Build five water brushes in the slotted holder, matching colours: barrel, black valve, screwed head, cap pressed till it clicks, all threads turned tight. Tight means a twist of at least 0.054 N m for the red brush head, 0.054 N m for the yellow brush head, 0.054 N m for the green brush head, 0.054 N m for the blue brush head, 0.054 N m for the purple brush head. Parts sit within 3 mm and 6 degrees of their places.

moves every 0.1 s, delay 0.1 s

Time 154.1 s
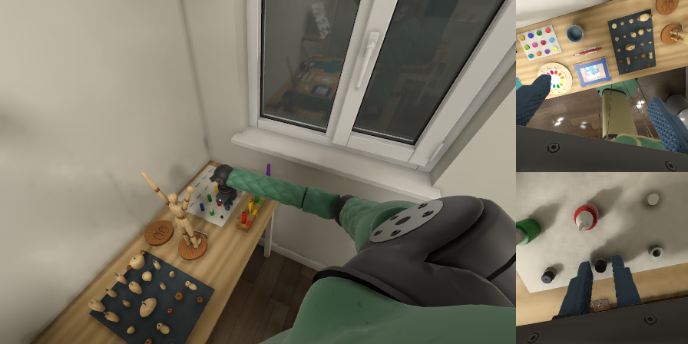C544 R464714408500600500543500590011e578651355 L362529281500600500580500560110e330497160 E463543

hold
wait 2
R501493499
R502487499
R506477498
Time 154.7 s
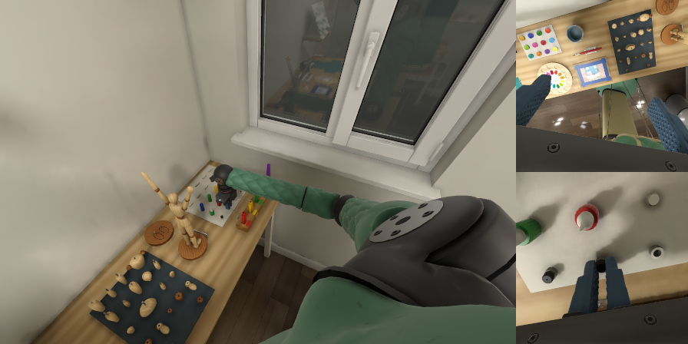C544 R464713408500600500543500590010e579650355 L362529281500600500580500560110e330497160 E463543

R512470497
R524464493
R535463488
R542462487
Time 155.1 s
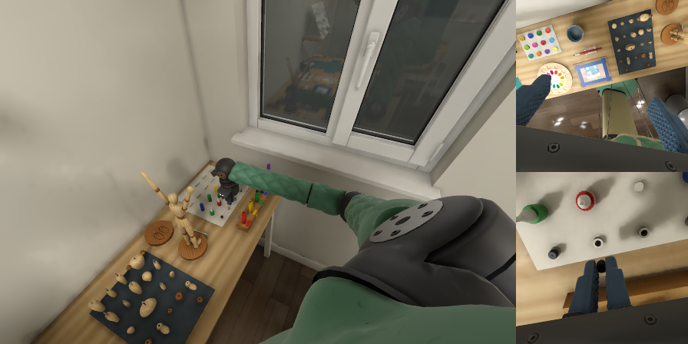C544 R470701406500600501543499590010e590645356 L362529281500600500580500560110e330497160 E463543

R543463487
R537468488
R530474490
R522480493
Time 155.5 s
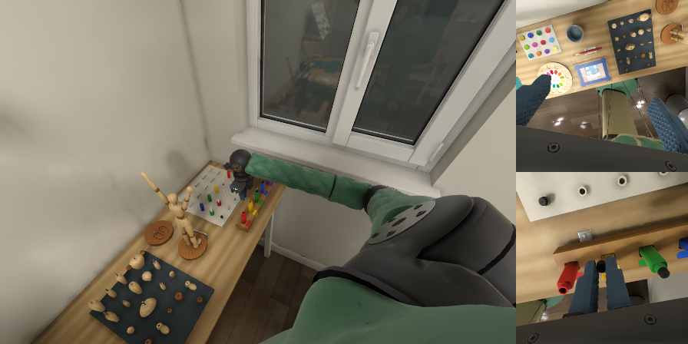C544 R485687401500600501543500590010e605636355 L362529281500600500580500560110e330497161 E463543

R514487495
R507494498
hold
hold
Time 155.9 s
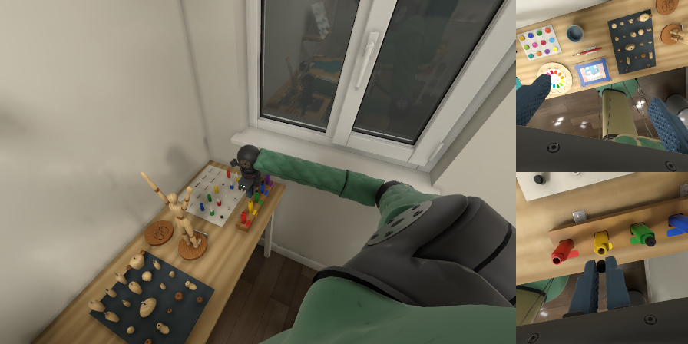C544 R491682400500600500543500590010e609634355 L361529281500600500580500560110e330497161 E463543

hold
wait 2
R500498498
hold
hold
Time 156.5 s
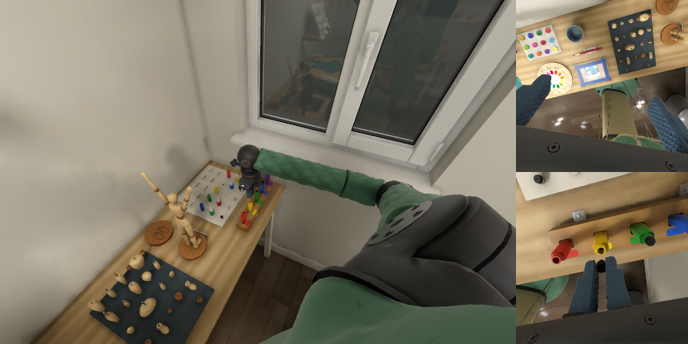C544 R490682400500600500543500590010e609634355 L362529281500600500580500560110e330497161 E463543

hold
R500507499
R500514499
R500518498
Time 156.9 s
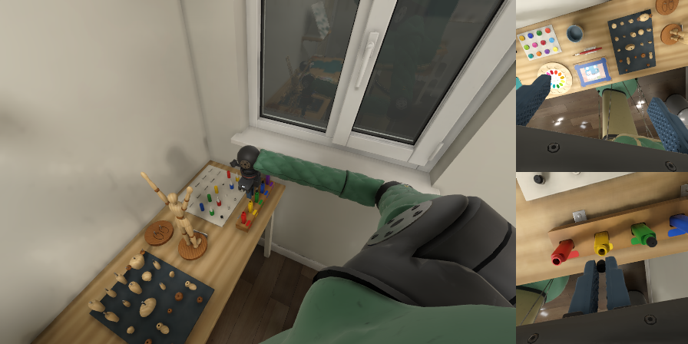C544 R490686400500600500543500590010e608635354 L362529281500600500580500560110e330497161 E463543

R501515499
R501512499
R501507500
R501503499
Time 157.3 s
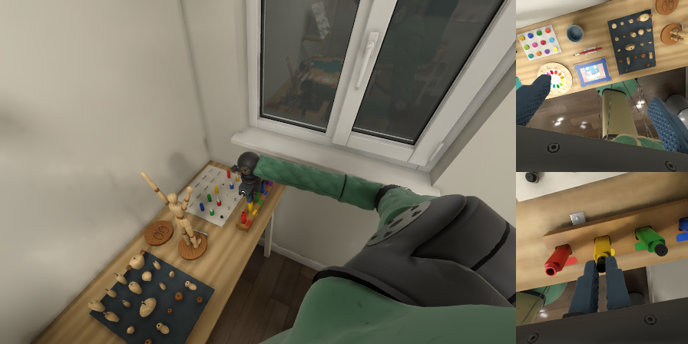C544 R490691400500600500543500590010e608636353 L362529281500600500580500560110e330497161 E463543

R501502499
hold
hold
R502499499
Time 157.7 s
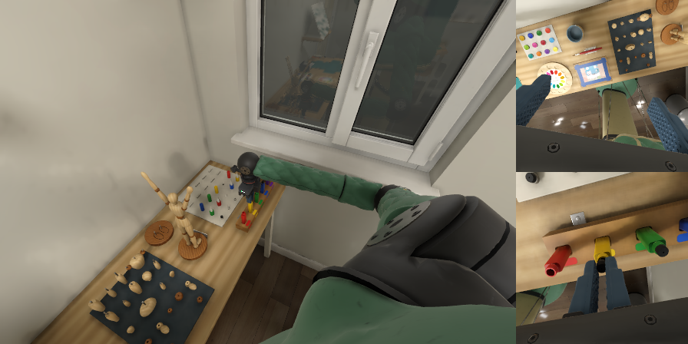C544 R490691400500600500543500590010e608636353 L361529281500600500580500560110e330497161 E463543

R502497499
R502496499
hold
R501499498
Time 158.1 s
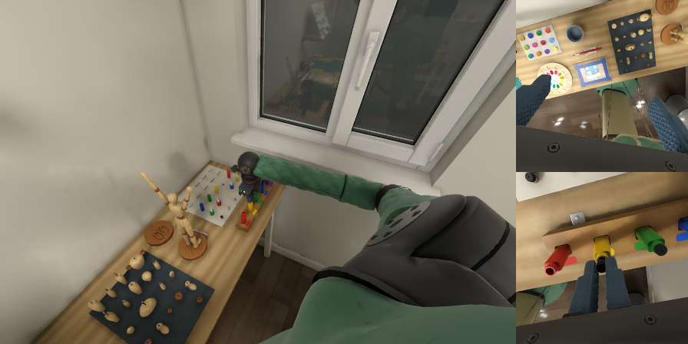C544 R491690399500600500543500590010e608636353 L361529281500600500580500560110e330497160 E463543

R501502498
R501503499
hold
R501502500
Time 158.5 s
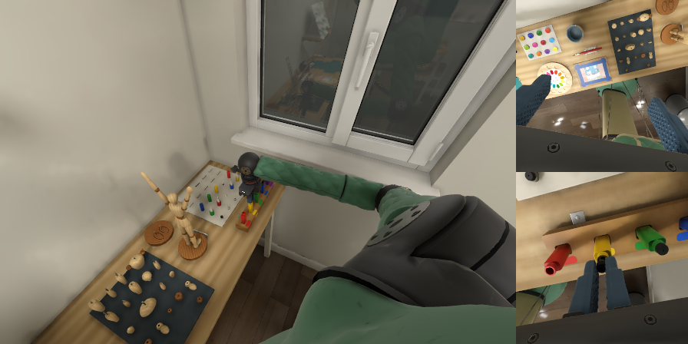C544 R491691399500600500543500590010e608636353 L361529281500600500580500560110e330497161 E463543

hold
hold
R500499500
R499497501
R499496501
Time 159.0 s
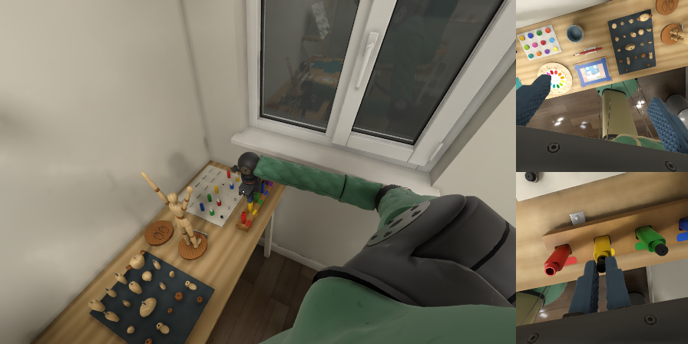C544 R490690400500600500543500590010e608636353 L361529281500600500580500560110e330497161 E463543

hold
R500499499
R500502498
R501503499
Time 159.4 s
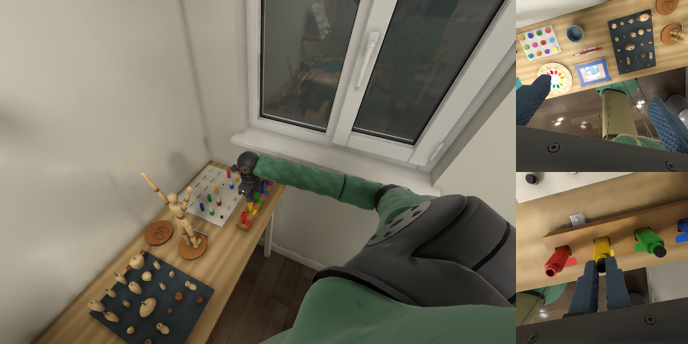C544 R490690400500600500543500590010e608636353 L362529281500600500580500560110e330497160 E463543

R501502499
hold
hold
hold
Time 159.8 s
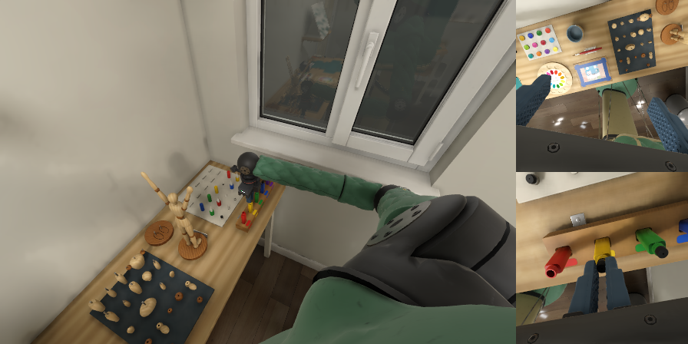C544 R490691400500600500543500590010e608636353 L361529281500600500580500560110e330497161 E463543

R501498499
R502493499
R502484499
R502478499
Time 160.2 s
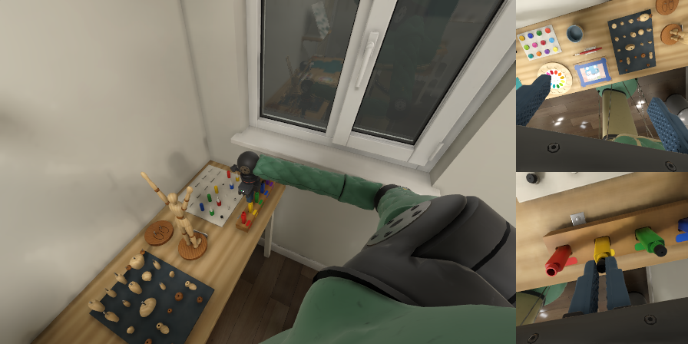C544 R490688400500600500543500590010e608635353 L361529281500600500580500560110e330497161 E463543

R501480499
R501486499
hold
R500497499
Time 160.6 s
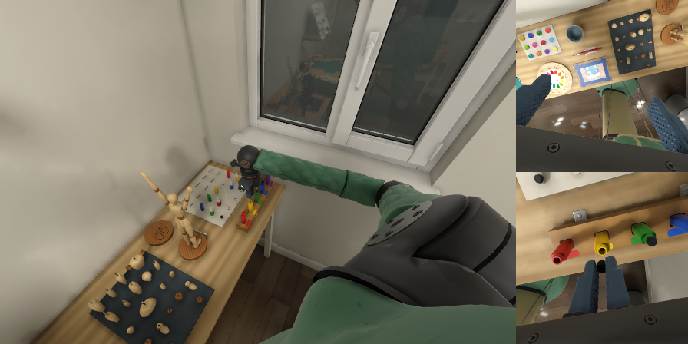C544 R490682400500600500543500590010e609634355 L362529281500600500580500560110e330497161 E463543

hold
hold
R501507499
R501514499
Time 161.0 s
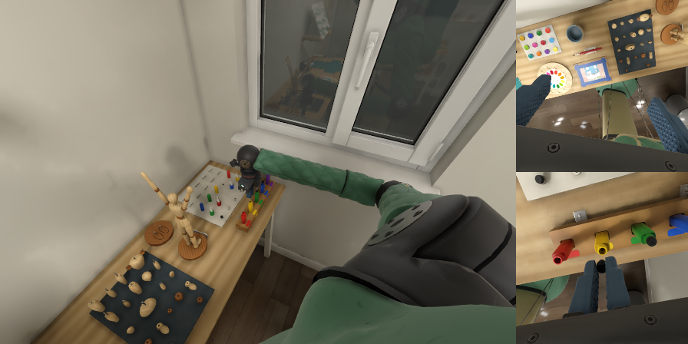C544 R490683400500600500543500590010e609634355 L362529281500600500580500560110e330497161 E463543

R501518499
R501515500
R501511500
R500507499
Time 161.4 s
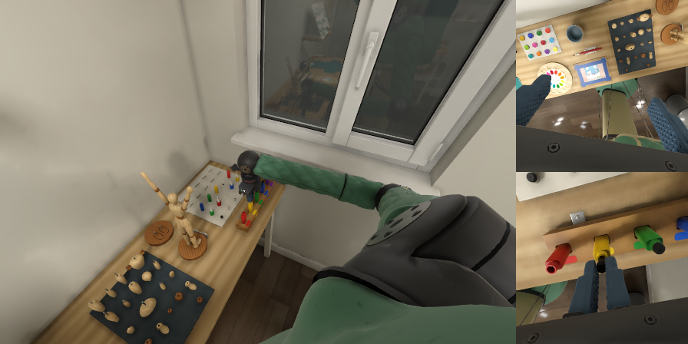C544 R490690400500600500543500590010e608636353 L361529281500600500580500560110e330497161 E463543

R500503499
hold
R501499499
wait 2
R501500499
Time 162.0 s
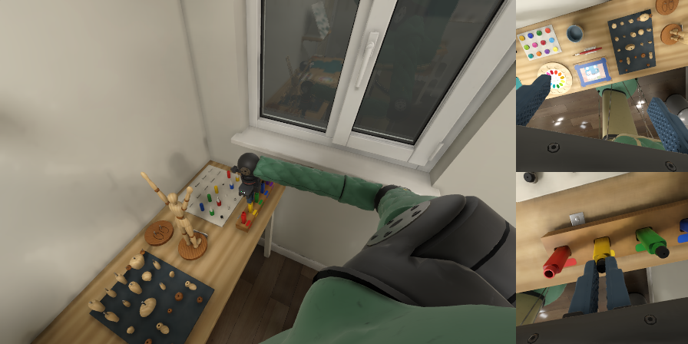C544 R490691400500600500543500590010e608636353 L362529281500600500580500560110e330497161 E463543

R501502499
R501502499
R501502499
hold
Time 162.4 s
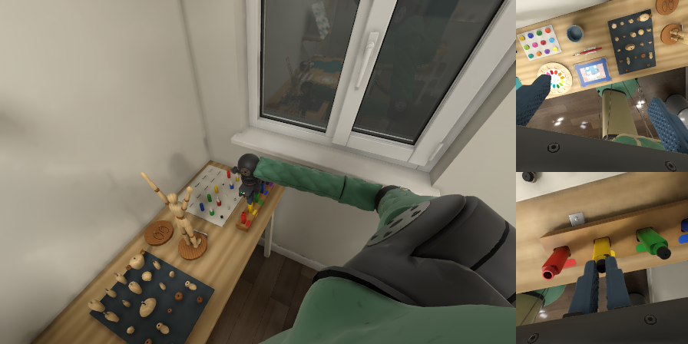C544 R490693399500600500543500590010e608637353 L361529281500600500580500560110e330497161 E463543

hold
R500499500500500500514
hold
hold
R501499499
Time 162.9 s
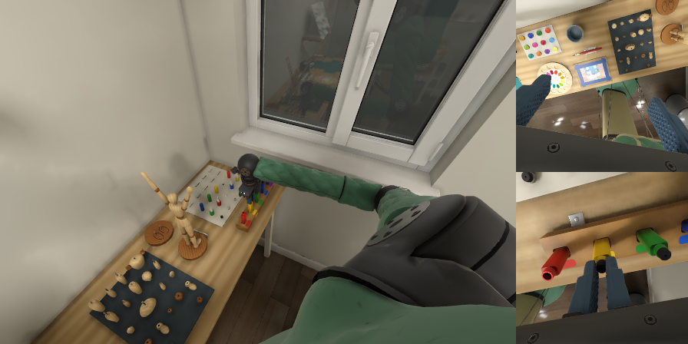C544 R490693400500600500543500590024e608637353 L361529281500600500580500560110e330497161 E463543

R501498499
R501493499
R499488499
R489484497500497500500
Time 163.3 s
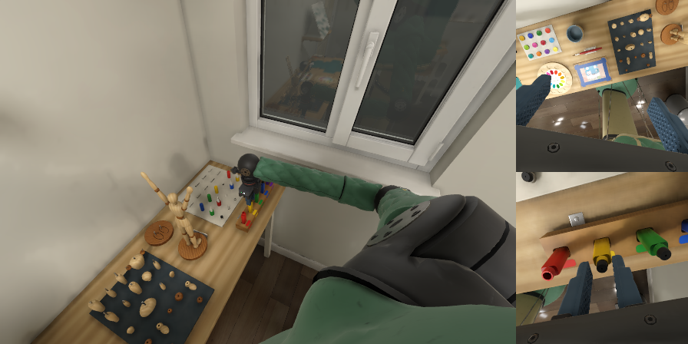C544 R490691400500600500543500590025e608636353 L362529281500600500580500560110e330497161 E463543

R476485495500494500500
R461497492500491501500
R452512491500490500500
R449524490500489500500
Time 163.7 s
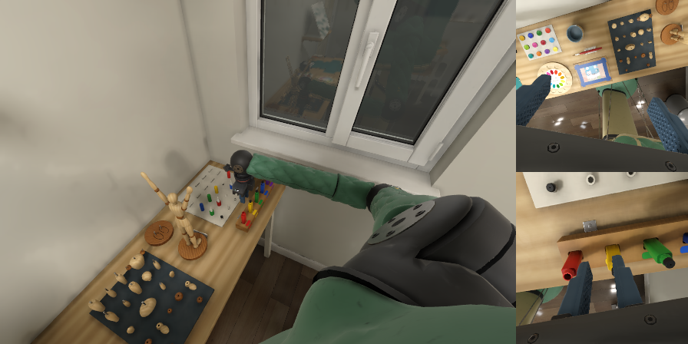C544 R479689398500600500534500594025e596641356 L361529281500600500580500560110e330497161 E463543

R453528491500490500500
R463530492500491501500
R472529494500493501500
R483521496501496500500
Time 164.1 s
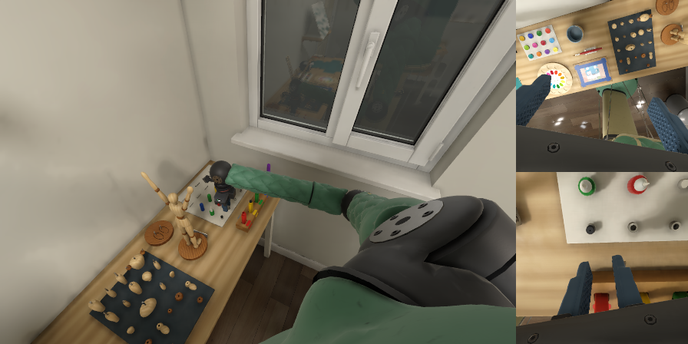C544 R461701394500600499521501598025e581648356 L362529281500600500580500560110e331497160 E463543

R490514497501498500500
R496506499
hold
hold
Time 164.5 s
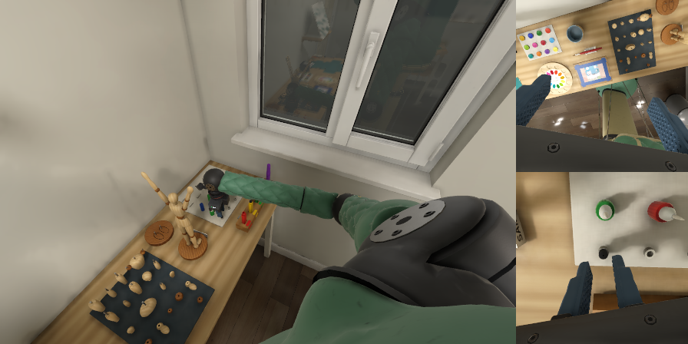C544 R457707394500600500518500598025e578650356 L362529281500600500580500560110e330497160 E463543

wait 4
R502499500
hold
hold
hold
R501505501
R501512502
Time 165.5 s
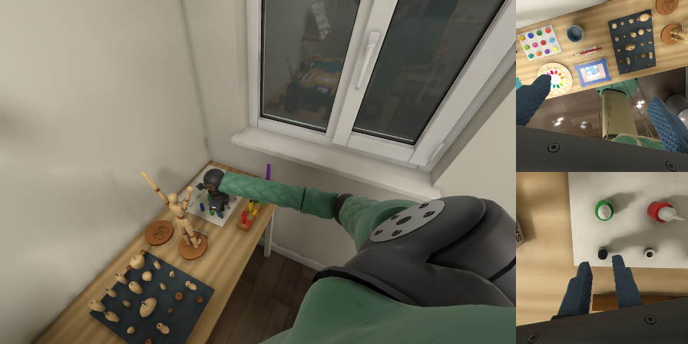C544 R457707394500600500518500598025e578650355 L362529281500600500580500560110e330497160 E463543

R501515501
R501514500
R501510499
R501505499
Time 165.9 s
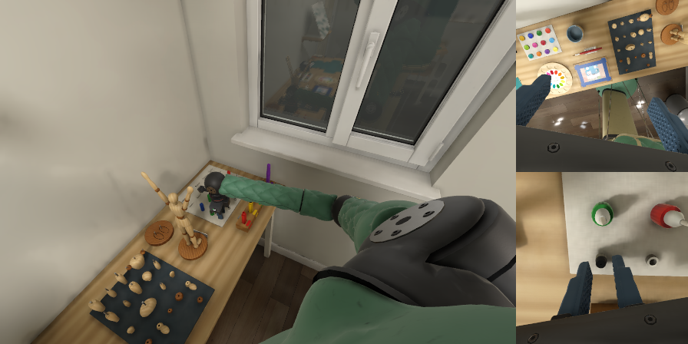C544 R457713394500600500518500598025e577651354 L362529281500600500580500560110e330497160 E463543

hold
R501499500
R501498500500499500476
hold
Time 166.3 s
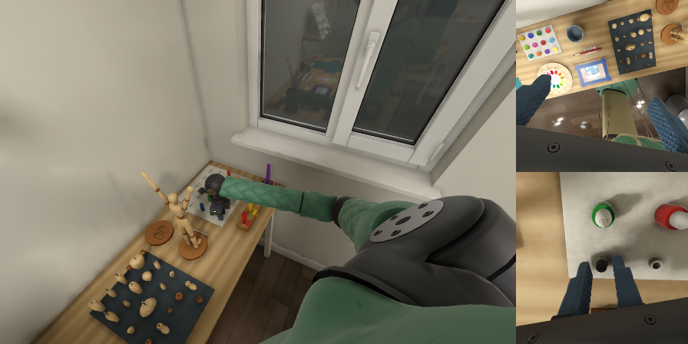C544 R457714394500600500518500598025e577651354 L362529281500600500580500560110e330497160 E463543

R501499500
hold
hold
hold
R501494500
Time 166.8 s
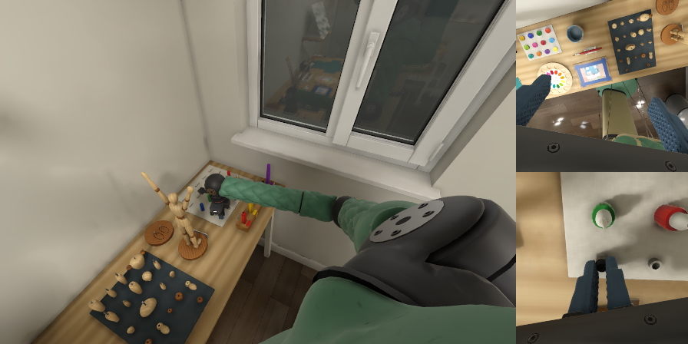C544 R457714394500600500517500598011e577651354 L362529281500600500580500560110e330497161 E463543

R502488500
R506477498
R512469496
R525463492
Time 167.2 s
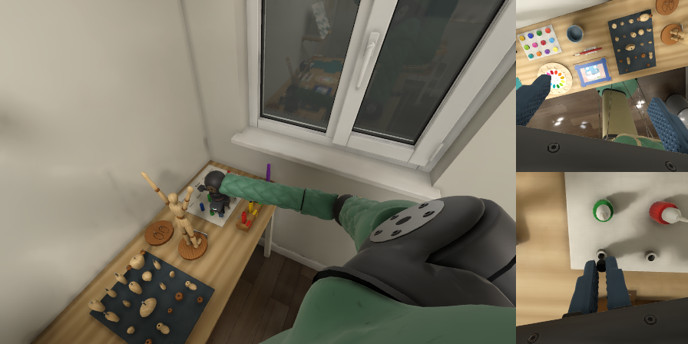C544 R459706393500600501517499598011e580649355 L362529281500600500580500560110e330497160 E463543

R536463487
R542462486
R542463486
R538466488
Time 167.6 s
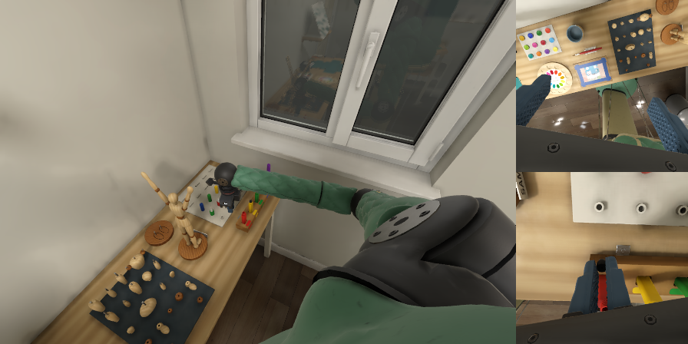C544 R474691388500600501517499598011e596641356 L362529281500600500580500560110e330497160 E463543

R531473489499500500500
R521480492
R514487495
hold
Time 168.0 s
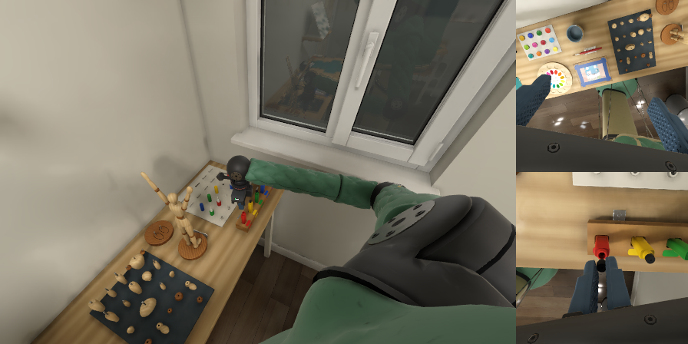C544 R483682385500600500517500598011e606635356 L361529281500600500580500560110e330497161 E463543

hold
R501499499
R501498499
hold
hold
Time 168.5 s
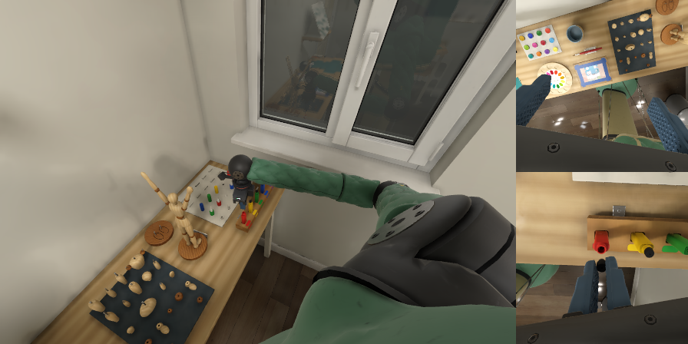C544 R484682385500600500517500598011e607634356 L362529281500600500580500560110e330497161 E463543

hold
R500499499
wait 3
R500506499
R499514499
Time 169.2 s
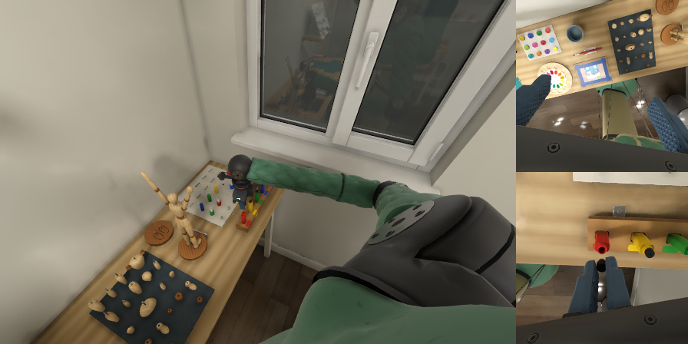C544 R483682385500600500517500598011e606635355 L362529281500600500580500560110e330497161 E463543

R500518499
R501516500
R501512500
R501508499
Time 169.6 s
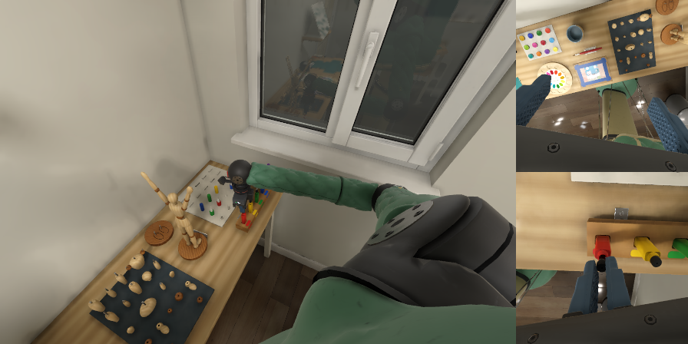C544 R483689385500600500517500599011e606637354 L361529281500600500580500560110e330497161 E463543

hold
R501500499500501500500
hold
hold
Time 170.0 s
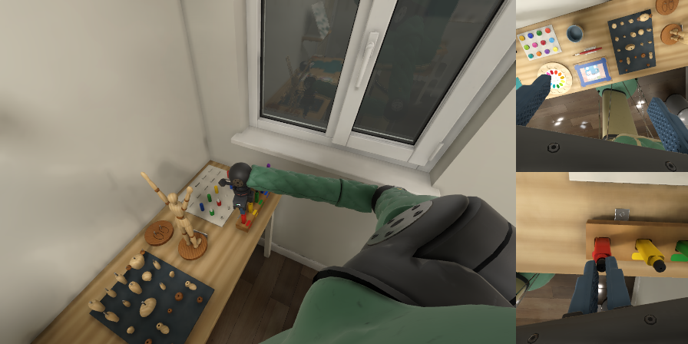C544 R483691385500600500518500598011e606637354 L362529281500600500580500560110e330497161 E463543

R500501499
R500502499
R501503499
R501502500500500500514
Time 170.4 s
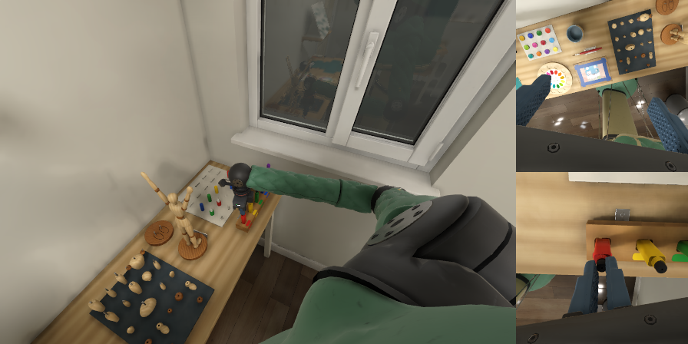C544 R483692385500600500518500598011e606638353 L361529281500600500580500560110e330497161 E463543

hold
hold
hold
R501498499
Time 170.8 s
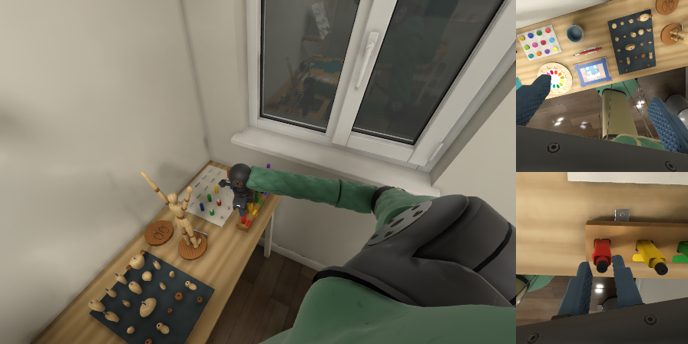C544 R483692385500600500518500598025e605638353 L361529281500600500580500560110e330497161 E463543

R501492499
R500485502500499500509
R495482516500498500500
R490483531500496500500
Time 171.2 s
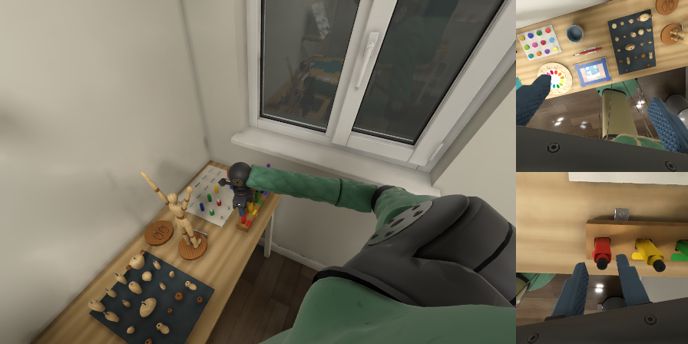C544 R483689386500600500517500599034e605637355 L362529281500600500580500560110e330497161 E463543

R484488547500494500500
R481495556500492501500
R480503561500492501500
R481508561501492500500
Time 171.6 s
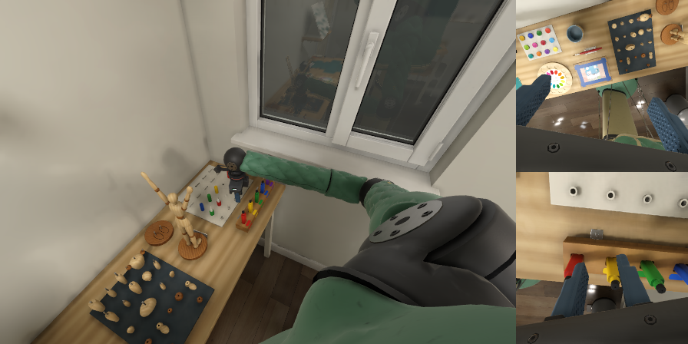C544 R476686406500600499508501600034e593635363 L361529281500600500580500560110e330497161 E463543

R481513558501492500500
R481516557501492500500
R484520550501493500500
R486521544501494500500
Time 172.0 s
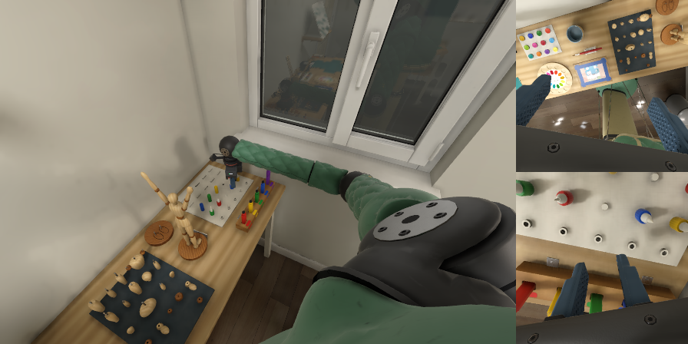C544 R468692429500600499497501600034e577635369 L362529281500600500580500560110e330497160 E463543

R491518531501496501500
R495511519
R499505508501499500500
hold
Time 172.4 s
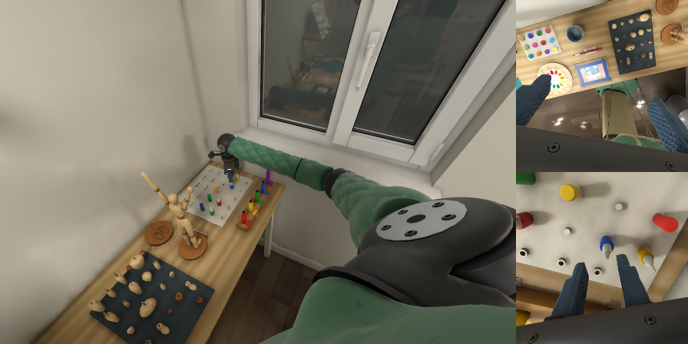C544 R464699441500600499492501600034e570635370 L362529281500600500580500560110e331497159 E463543

R501498499
hold
R500500499
R501506500
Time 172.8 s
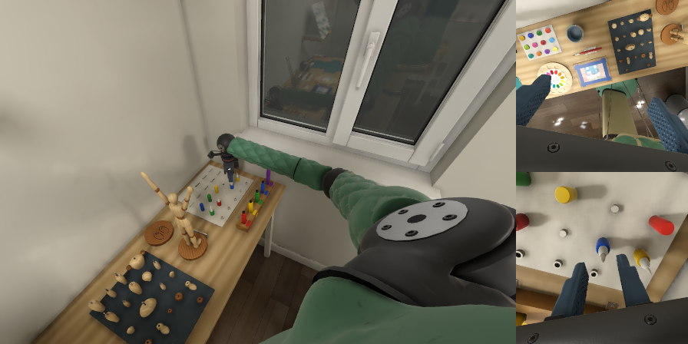C544 R464699441500600500492500600034e570635371 L362529281500600500580500560110e330497160 E463543

R501514500
R501525500
R500533499
R500529499
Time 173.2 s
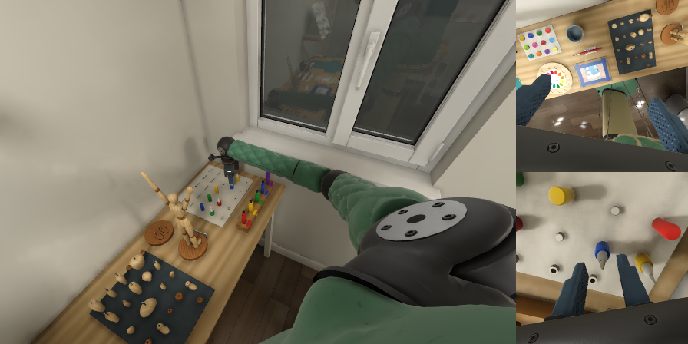C544 R464706441500600499492501600034e568638369 L362529281500600500580500560110e330497160 E463543

R501521499
R502510500
R501504499
R501500499
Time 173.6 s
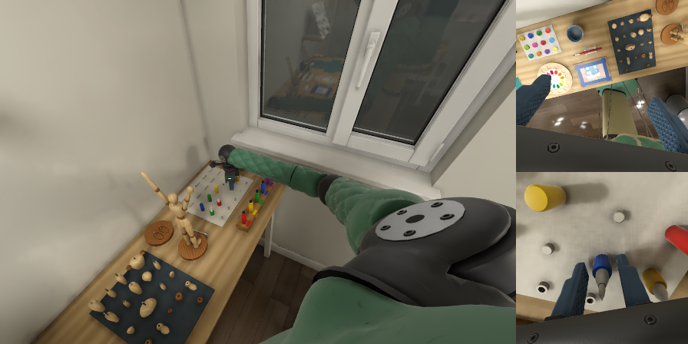C544 R464714441500600500492501600034e566640368 L362529281500600500580500560110e330497160 E463543

hold
R501499499500500500467
hold
hold
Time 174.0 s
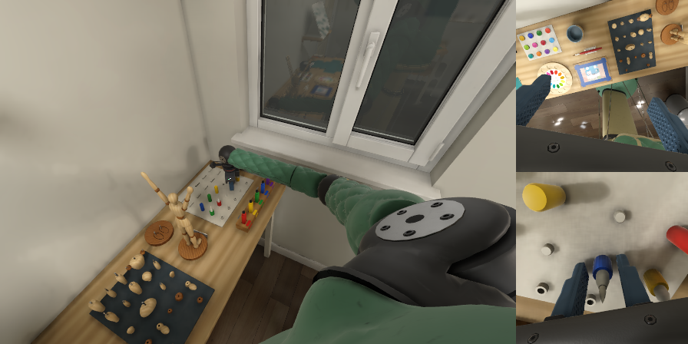C544 R464715441500600500492500600034e566640368 L362529281500600500580500560110e330497160 E463543

hold
hold
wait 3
R501493499
R502487499
